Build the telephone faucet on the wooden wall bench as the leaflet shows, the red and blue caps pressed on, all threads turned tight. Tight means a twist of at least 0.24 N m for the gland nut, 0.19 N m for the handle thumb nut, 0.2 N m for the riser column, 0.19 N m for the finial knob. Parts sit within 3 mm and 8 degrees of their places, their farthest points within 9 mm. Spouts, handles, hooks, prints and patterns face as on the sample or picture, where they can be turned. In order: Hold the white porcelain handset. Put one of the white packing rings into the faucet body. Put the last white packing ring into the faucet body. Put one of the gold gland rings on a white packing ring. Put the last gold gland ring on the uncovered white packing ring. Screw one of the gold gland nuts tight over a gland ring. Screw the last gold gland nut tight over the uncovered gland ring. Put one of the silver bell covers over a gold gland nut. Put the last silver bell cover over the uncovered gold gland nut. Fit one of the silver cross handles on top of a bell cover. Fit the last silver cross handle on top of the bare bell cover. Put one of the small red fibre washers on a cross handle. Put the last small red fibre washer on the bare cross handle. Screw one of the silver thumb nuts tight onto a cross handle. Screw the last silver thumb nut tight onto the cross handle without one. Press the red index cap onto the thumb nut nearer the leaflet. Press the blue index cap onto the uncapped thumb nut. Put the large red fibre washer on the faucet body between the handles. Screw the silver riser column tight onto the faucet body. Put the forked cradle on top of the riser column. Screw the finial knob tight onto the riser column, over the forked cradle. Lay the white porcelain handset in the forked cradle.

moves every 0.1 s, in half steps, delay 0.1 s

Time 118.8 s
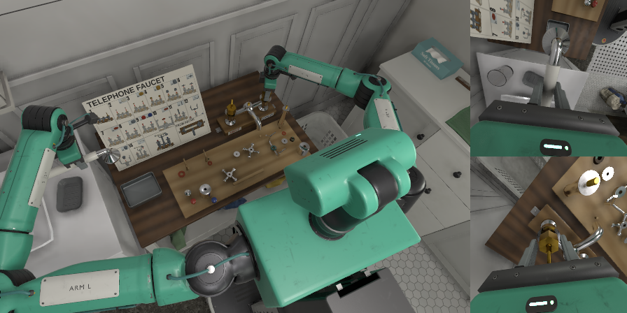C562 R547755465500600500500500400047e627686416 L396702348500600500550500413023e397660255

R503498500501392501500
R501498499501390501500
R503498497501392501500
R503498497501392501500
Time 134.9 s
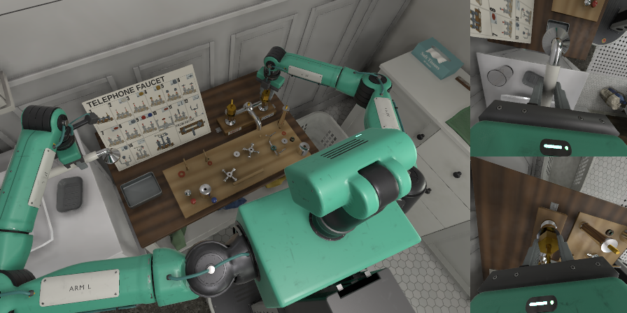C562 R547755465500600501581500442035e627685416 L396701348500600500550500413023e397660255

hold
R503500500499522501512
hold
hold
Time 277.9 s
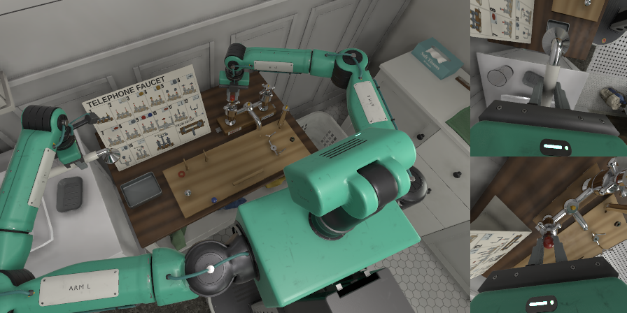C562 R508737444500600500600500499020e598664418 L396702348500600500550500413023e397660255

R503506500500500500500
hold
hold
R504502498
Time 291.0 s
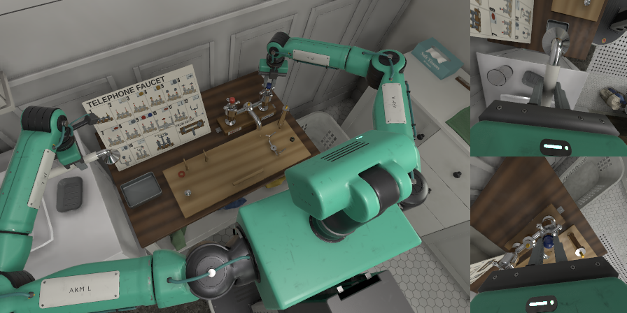C562 R547739466500600501600500499020e626662418 L396701347500600501550501413023e397660255

R504546498
R504548498
hold
hold
R504536498
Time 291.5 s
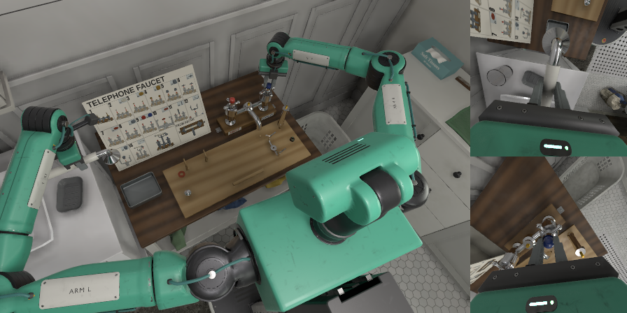C562 R547739466500600501600500499020e625662418 L396701347500600501550501413023e397660256

R504522498
R503510497
R503498497
R503496497
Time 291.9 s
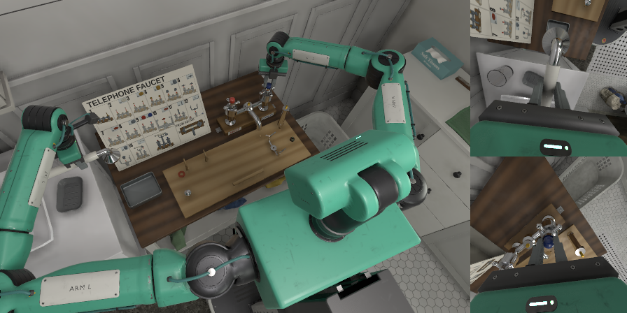C562 R547739466500600500600500499020e626662418 L396702348500600500550500413023e397660256

hold
R501496499500500500500
hold
hold
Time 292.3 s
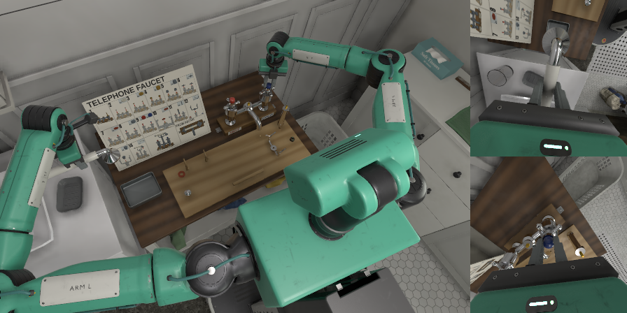C562 R547739466500600500600500499020e626662418 L396701348500600500550500413023e397660255

hold
R503496497500500500513
hold
hold
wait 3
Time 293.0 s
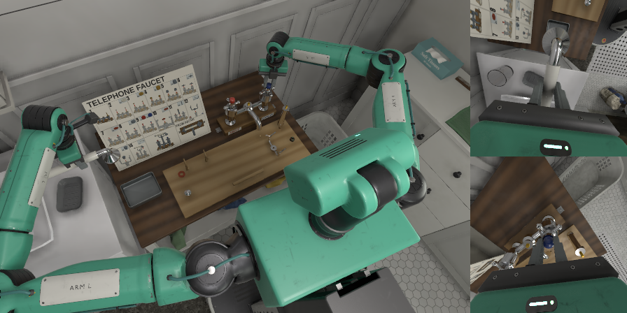C562 R547739466500600500600500499026e626661418 L396701348500600500550500413023e397660255

hold
R503500500
hold
hold
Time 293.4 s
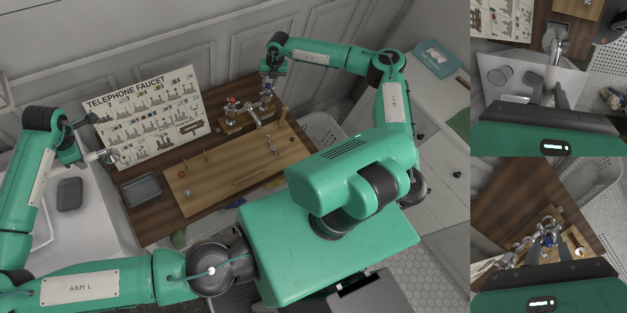C562 R547739466500600500600500499033e626661418 L396701348500600500550500413023e397660255

hold
R504482498500500500510
R503462497
R498434493
R494410489
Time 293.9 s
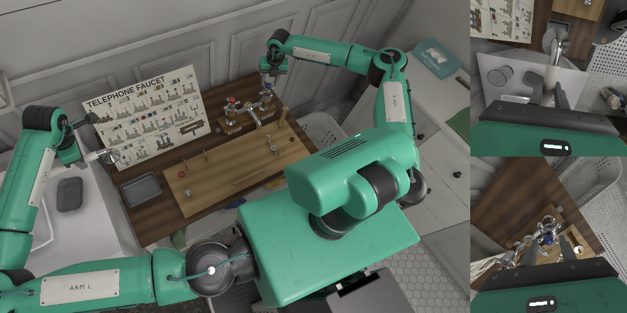C562 R547735466500600500600500499043e626660418 L396702348500600500550500413023e397660255

R485400481e493454496
R476402470500502500500e484450496
R463412458500508500500e476454497
R451426447500510500500 Le498508509
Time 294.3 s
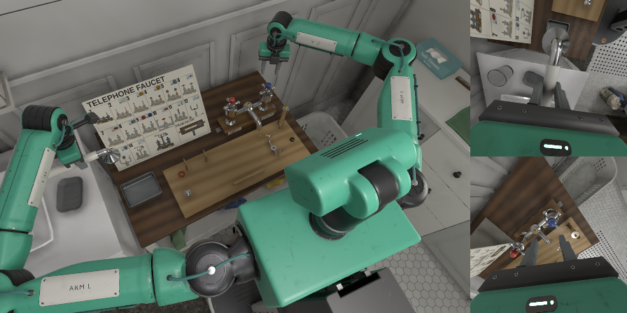C562 R543714462500600500600500498043e626649417 L396701348500600500550500413023e397659255

R442440439500512500500
R435454432500514500500
R432468426500516500500
R430480425499516501500
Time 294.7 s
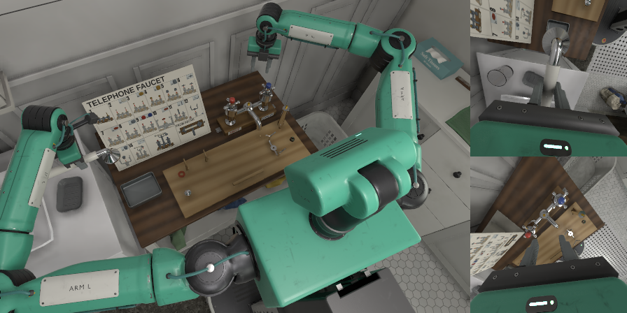C562 R528700447500600501599500487043e616640416 L396702348500600500550500413023e397660255

R429488424499514501500
R429492424500514500500
R428500422500516500500
R429506424499516501500e427490490
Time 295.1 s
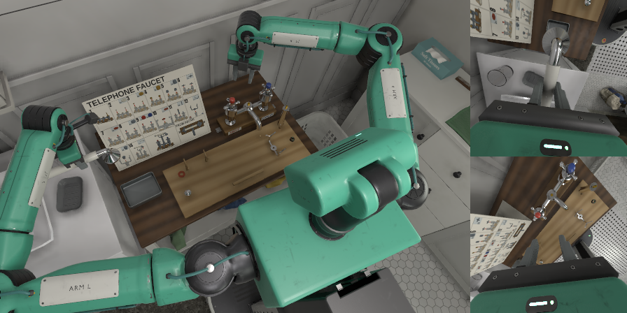C562 R513698432500600500597500477043e606638415 L396702348500600500550500413023e397660255

R432512423499514501500
R430516422500514500500
R430524425500514500500
R432528429500516500500
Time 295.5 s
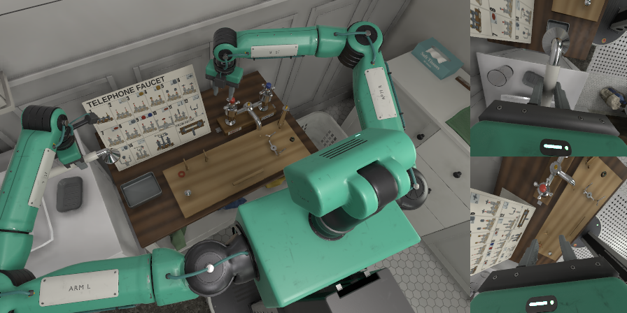C562 R497701415500600500594500466043e590636413 L396702348500600500550500413023e397661255

R433534428499516501500
R435540429499514501500
R438548432500514500500
R442554436500514500500
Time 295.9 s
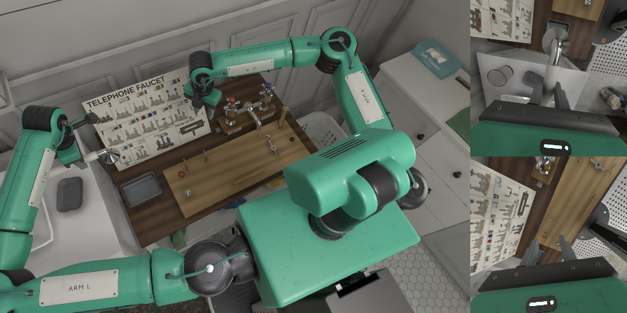C562 R481709399500600500589500455043e574639408 L396702348500600500550500413023e397661255

R445566441501516501500
R453576448501516501500
R460584455499514501500
R469590463499514501500
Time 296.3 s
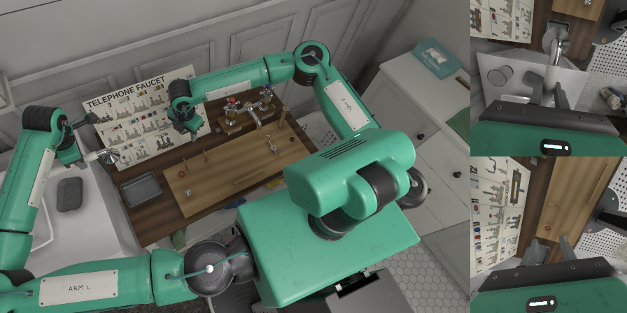C562 R468724386501600500583500445043e558647402 L396702348500600500550500413023e397660255

R476596470500514500500
R481598474501512501500
R485602481501508501500
R489602485
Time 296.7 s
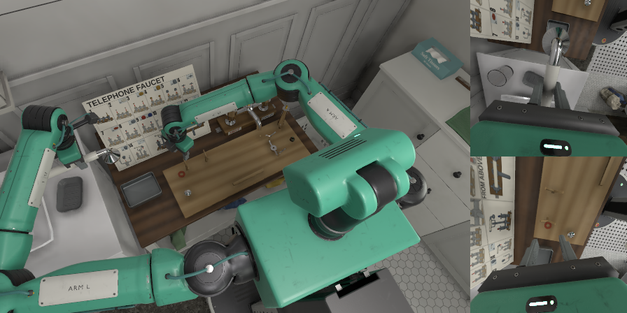C562 R461745379501600500577499437043e548660397 L396702348500600500550500413023e397660255

R495600490499502501500
R498596493
R501570496
R503542497
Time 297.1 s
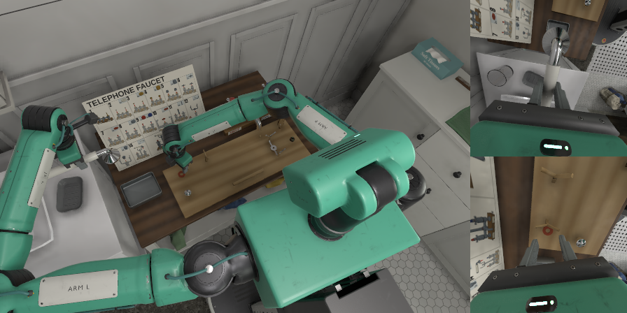C562 R459770377500600499576499435043e543677392 L396702348500600500550500413023e397660255

R504518498e495524493
Re500514497
R503498500
hold
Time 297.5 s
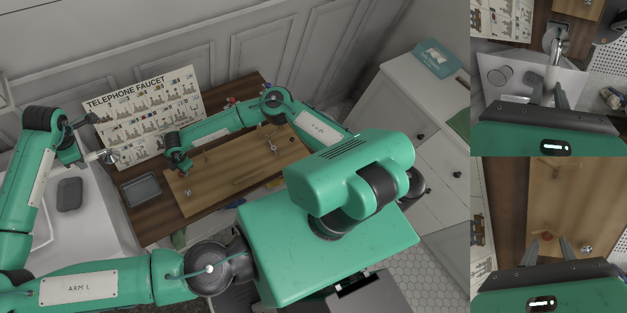C562 R459774377500600499576500435043e543680392 L396702348500600500550500413023e397660255

hold
hold
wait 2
R503504500
R501514501
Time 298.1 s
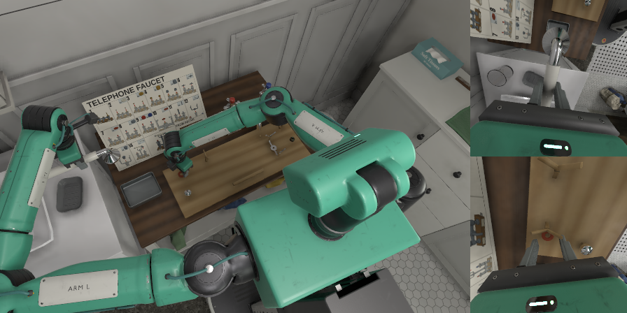C562 R459774377500600499576500435043e543680392 L396702348500600500550500413023e397660255

R500524500
R501528499503500500500e494536486
R504524498e502538491
R503514500e501530493
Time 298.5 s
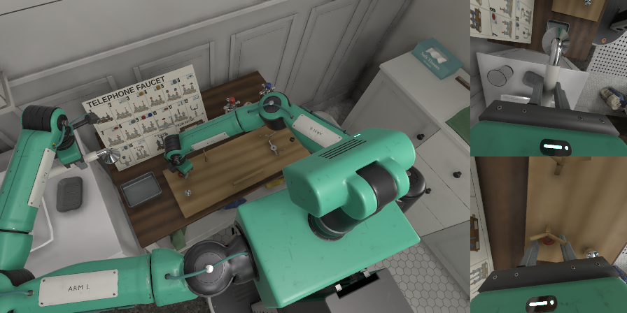C562 R458780377500600500576500435043e543684390 L396702348500600500550500413023e397660255

R503504500
hold
hold
R501498499
hold
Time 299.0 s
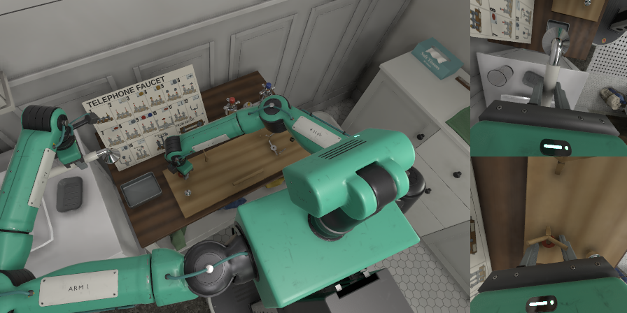C562 R459781377500600501576500435043e543688390 L396702348500600500550500413023e397661256

hold
R504498498499500501460
R504498498499500501460
R503498500500500500465
hold
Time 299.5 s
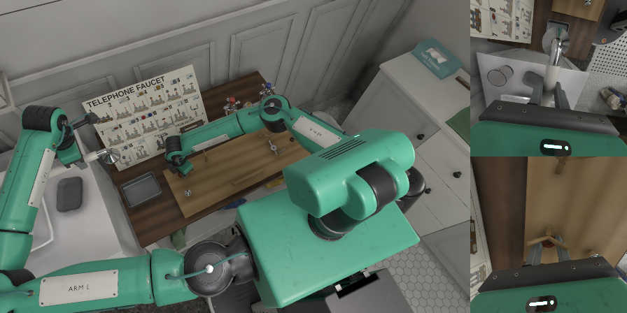C562 R458781377500600500576500435028e544688390 L396702348500600500550500413023e397661256

R503494497
R503486497
R503472500
R504444501
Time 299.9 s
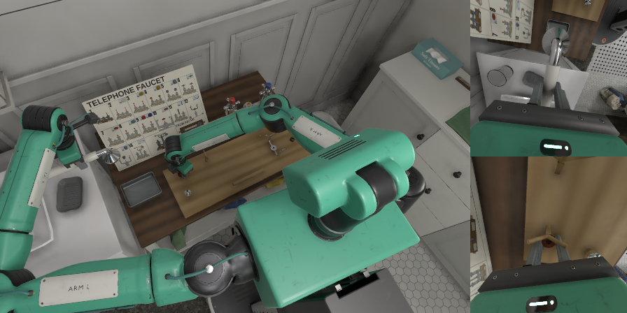C562 R458780377500600500576500435028e544686391 L396702348500600500550500413023e397661256

R506418503
R506404503
R507396504
R510394507
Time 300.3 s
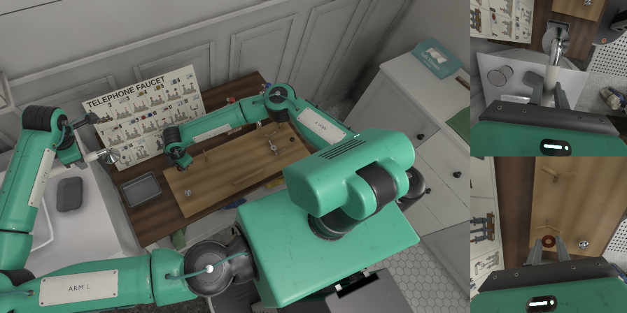C562 R459765378500600500576500435028e546677394 L396702348500600500550500413023e397661256

R513394509
R516396515
R521396519
R528400526
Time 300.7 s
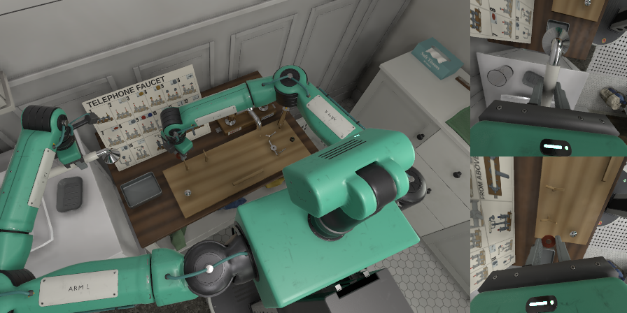C562 R461742380500600500576500435028e551663399 L396702348500600500550500413023e397661255

R534406534
R541416544
R552428553500500500500
R561450564
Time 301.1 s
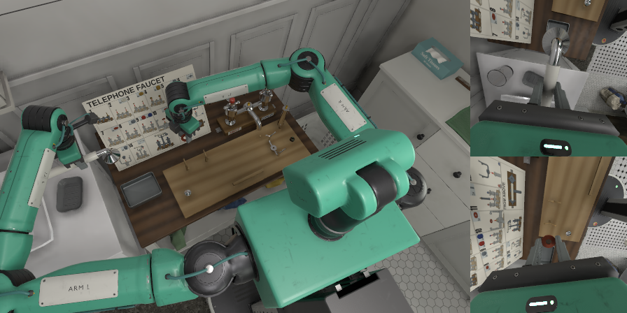C562 R469719389500600500576500435028e563649406 L396702348500600500550500413023e397661255

R567468572
R570484575
R571494576
R572502575
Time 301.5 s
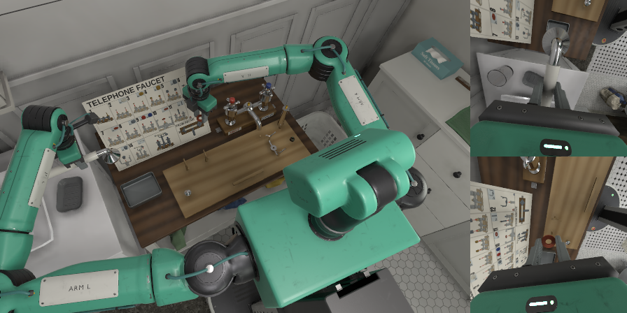C562 R482713404500600500576500435028e575647411 L396702348500600500550500413023e397661255

R571510576
R570518575
R568524574
R568530574
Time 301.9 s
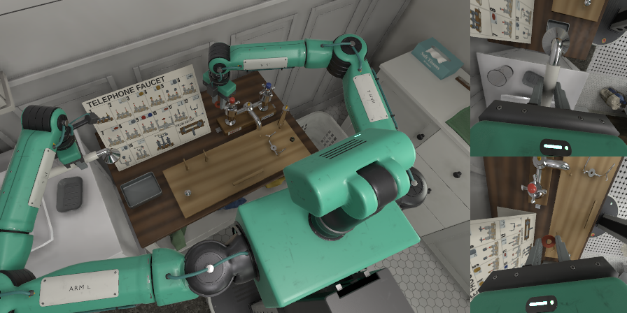C562 R497715421500600500576500435028e591649416 L396701348500600500550500413023e397661255

R568536571
R566542570
R564544570
R562550565
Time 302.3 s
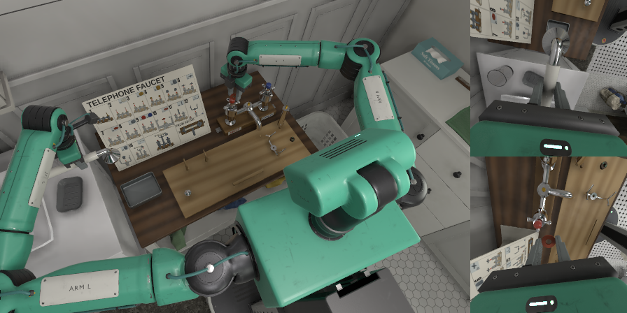C562 R511724437500600500576500435028e603654418 L396702348500600500550500413023e397661255

R558556561
R546566551501500501500e517534502
R535574535e503538503
R521560519e497530500
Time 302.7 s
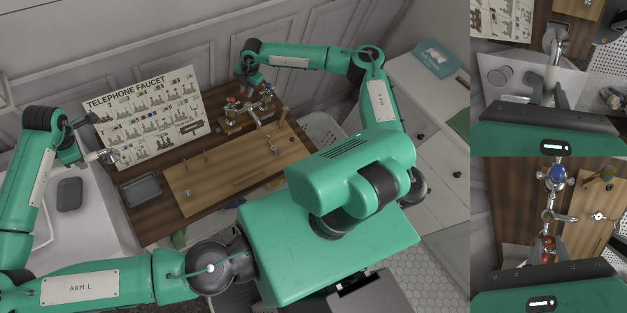C562 R523737451500600500576500435028e610661419 L396701348500600500550500413023e397661255

R509540505e489524500
R503518500
hold
hold
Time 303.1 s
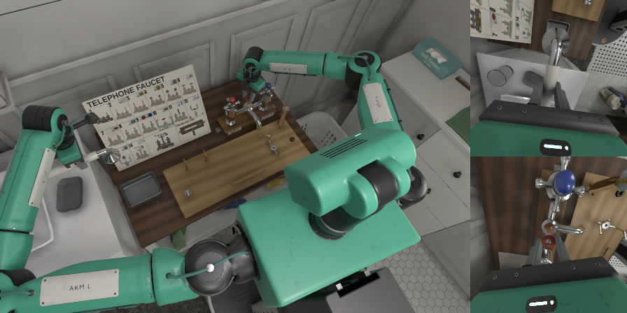C562 R526747454500600500576500435028e610666419 L396702348500600500550500413023e397661255

R504498498
hold
hold
hold
R504502498
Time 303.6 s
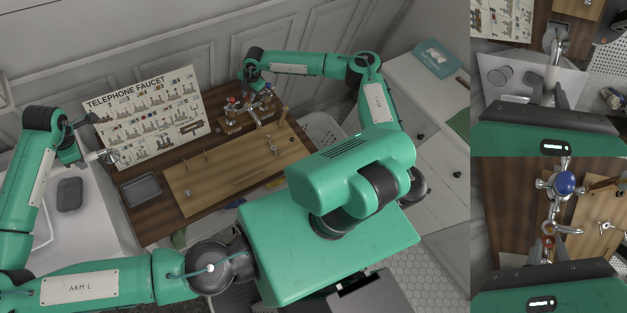C562 R526747454500600500576500435028e610666419 L396702348500600500550500413023e397661255

R508508500
R514518502
R514526502
R510530501
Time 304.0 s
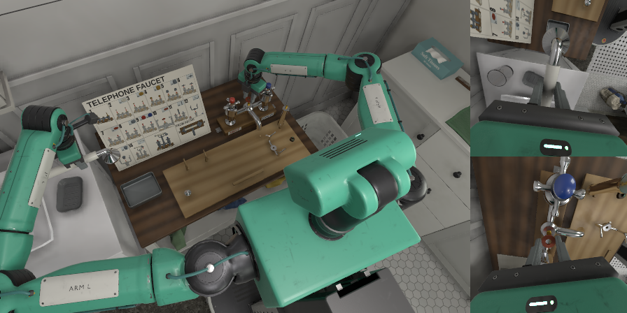C562 R527750454500600500576500435028e611667419 L396702348500600500550500413023e397661255

R506528500
R503522500
R503514500
hold
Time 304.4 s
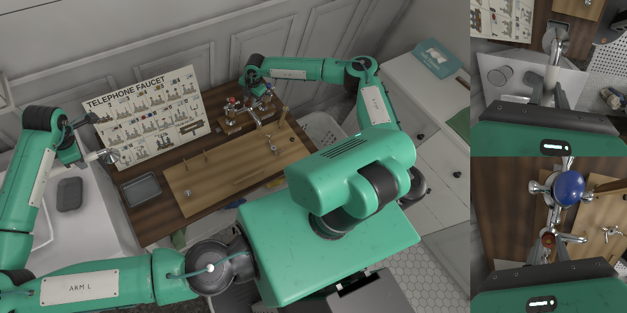C562 R528756455500600500576500435028e610671419 L396702348500600500550500413023e397661255

hold
hold
R503502497
R503506497
R503508500
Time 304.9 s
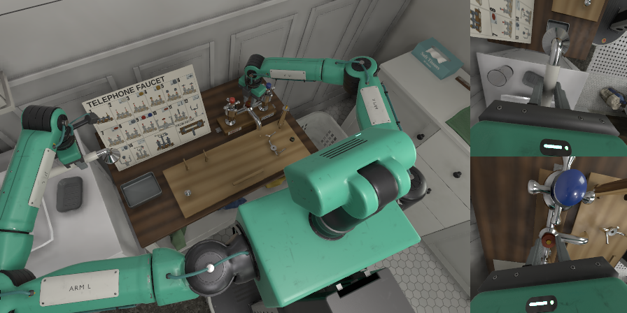C562 R528757455500600500576500435028e610671419 L396702348500600500550500413023e397661255

R503506500
R503504497
hold
hold
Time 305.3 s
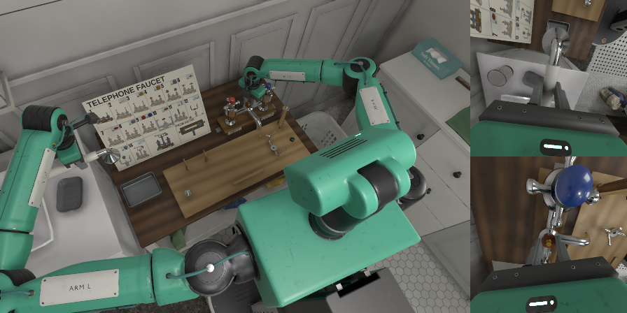C562 R528758455500600500576500435028e610672419 L396702348500600500550500413023e397661255

R504500498500500500513
hold
R503498500
hold
hold
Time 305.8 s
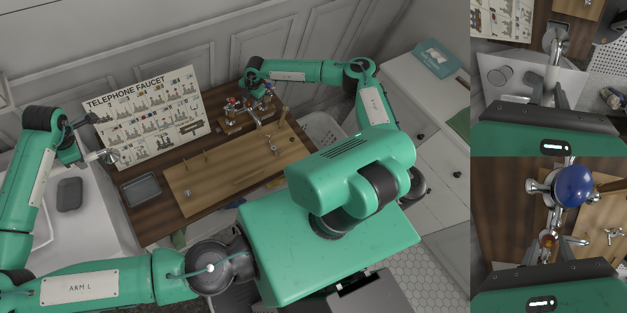C562 R528759455500600500576500435041e610672419 L396702348500600500550500413023e397661255

hold
R503484497
R506466497500496500500
R517448496500472500500
R528440493500446500500
